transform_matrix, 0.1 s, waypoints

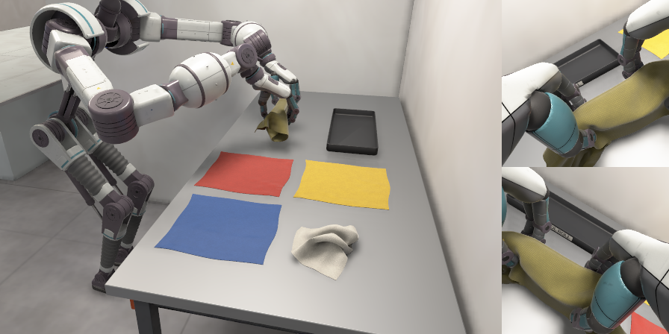R 796 -94 954, -1 16 -99, 99 15 2, 51, tips 22 23 153, 30 92 154, 6 97 155. L 792 35 955, 0 -17 -99, -100 7 -1, 15, tips 22 -42 152, 30 -79 154, 6 -77 153. Base. Camera 1040 -1446 1435, -22 87 -44, 97 24 0
right matrix: -0.152 0.988 -0.009 0.796 0.975 0.152 0.160 -0.094 0.160 0.015 -0.987 0.954; gripper: 0.051; thumb: 0.022 0.023 0.153; index: 0.030 0.092 0.154; middle: 0.006 0.097 0.155
left matrix: -0.075 -0.997 0.002 0.792 -0.983 0.074 -0.166 0.035 0.166 -0.014 -0.986 0.955; gripper: 0.015; thumb: 0.022 -0.042 0.152; index: 0.030 -0.079 0.154; middle: 0.006 -0.077 0.153
base: 0.000 0.000 0.000

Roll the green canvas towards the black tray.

right matrix: -0.156 0.988 -0.009 0.796 0.975 0.155 0.160 -0.095 0.159 0.016 -0.987 0.955; gripper: 0.037; thumb: 0.022 0.033 0.152; index: 0.030 0.088 0.154; middle: 0.006 0.091 0.154
left matrix: -0.077 -0.997 0.002 0.793 -0.983 0.076 -0.167 0.035 0.166 -0.014 -0.986 0.955; gripper: 0.001; thumb: 0.023 -0.047 0.151; index: 0.030 -0.074 0.153
base: 0.000 0.001 0.000
